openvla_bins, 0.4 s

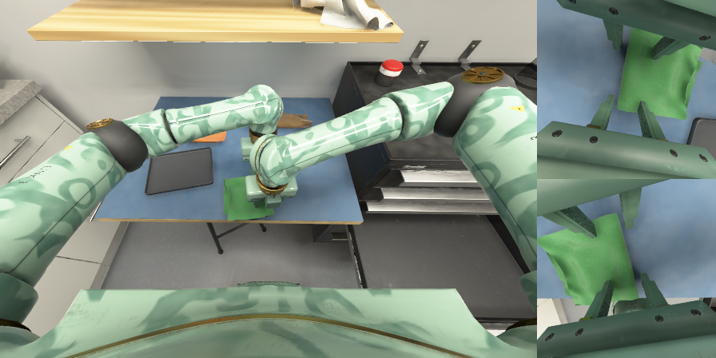R -2 64 495, -8 48 88, 99 -9 14, 49. L -19 -12 543, -4 71 71, -99 8 -14, 42. Base. Head 0 58. Camera 1301, 0 -53 -85

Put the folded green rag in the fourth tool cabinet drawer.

127 130 132 128 128 128 113 129 130 131 129 128 128 97 128 128 128 128 128
